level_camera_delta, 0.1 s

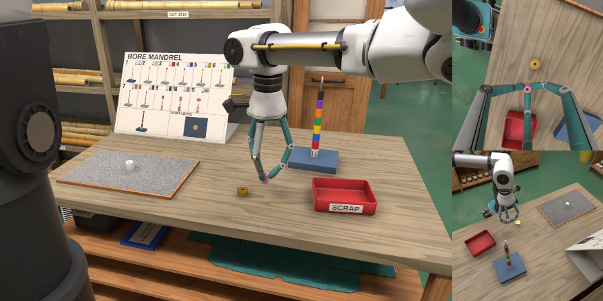R 81 383 661, 0 100 -1, 46 1 89, 12, tips 0 -13 198, 10 6 198, -11 6 198. Camera 1210, -1 43 90, 100 2 0

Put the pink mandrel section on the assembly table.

R495540494500500500488t500514495i483488492m517489493
